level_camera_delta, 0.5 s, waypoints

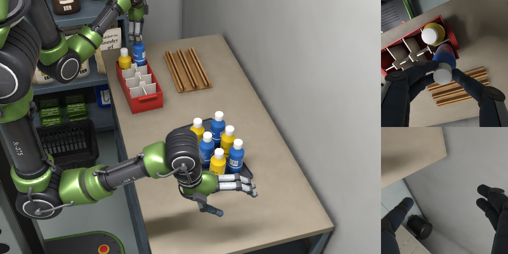R 137 915 648, 78 62 6, 62 -78 5, 100, tips 0 -59 146, 12 58 147, -12 58 147. L -166 964 1417, -1 100 -4, 18 4 98, 18, tips 0 18 145, 12 -17 146, -12 -18 146. Base. Camera 1153, 2 71 70, 100 -3 0

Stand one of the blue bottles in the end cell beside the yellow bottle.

R500500500500500500501t500500500i500500501m500500500 L500547500500500500485t500485494i500511496m500513496 B500500500
